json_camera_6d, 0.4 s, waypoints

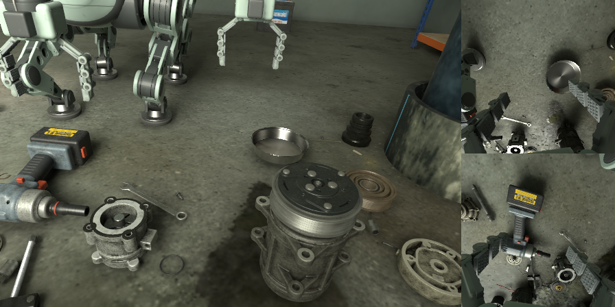R -329 -106 568, -6 84 54, 100 6 2, 116. L 44 -213 743, -6 84 54, 100 6 2, 116. Camera 436, 6 -84 -54
{"right": {"position": [-0.329, -0.106, 0.568], "rotation": [0.015, -0.542, 0.840, 0.998, 0.060, 0.021], "gripper": 0.116}, "left": {"position": [0.044, -0.213, 0.743], "rotation": [0.016, -0.543, 0.840, 0.998, 0.061, 0.021], "gripper": 0.116}}

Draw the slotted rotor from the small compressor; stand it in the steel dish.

{"right": {"position": [-0.331, -0.078, 0.587], "rotation": [0.016, -0.543, 0.840, 0.998, 0.061, 0.021], "gripper": 0.116}, "left": {"position": [0.042, -0.185, 0.761], "rotation": [0.016, -0.544, 0.839, 0.998, 0.061, 0.021], "gripper": 0.116}}
